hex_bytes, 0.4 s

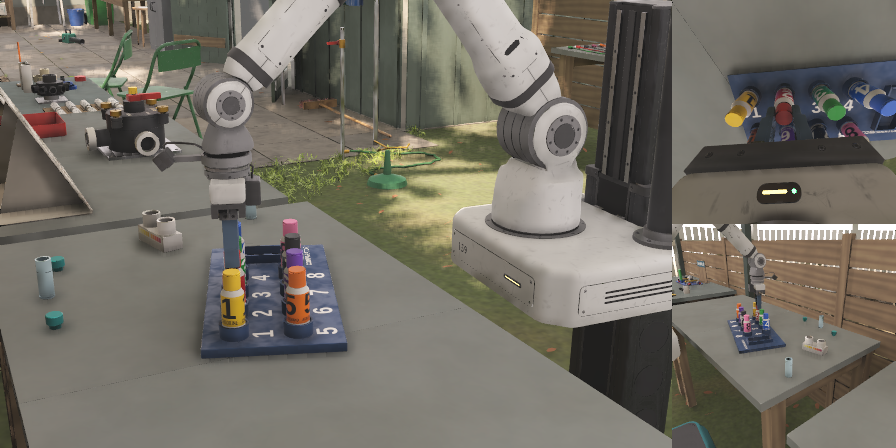R -152 434 1156, 1 100 0, -10 0 99, 23. Base. Camera 1383, 0 32 95, 100 1 0

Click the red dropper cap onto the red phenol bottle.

8008008CF800800800E40800800800
